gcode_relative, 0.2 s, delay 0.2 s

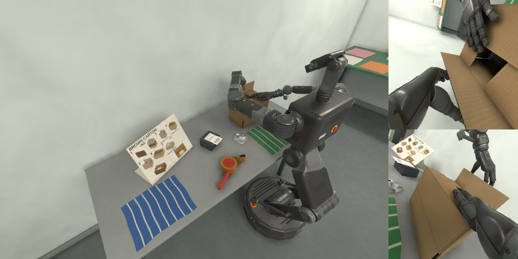R 487 -164 937, 24 36 -90, 62 66 42, 31, tips 56 104 75, 27 145 95, 5 154 102, -17 145 97, -40 123 85. L 666 -49 1063, 57 0 -82, 0 100 0, 96, tips 15 13 123, 21 -106 124, 4 -106 125, -12 -107 121, -28 -104 102. Base. Camera -389 914 1876, 67 -33 -67, -50 -86 -8

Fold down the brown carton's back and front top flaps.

T1 G91 G1 X0.0 Y0.0 Z0.0 A0.0 B0.0 C0.0 S28.0
T1 M100 (index) 0.2 -1.3 1.0
T1 M100 (middle) -1.0 -0.2 1.0
T1 M100 (ring) -0.9 -0.5 0.4
T2 G91 G1 X-11.1 Y-0.1 Z-2.4
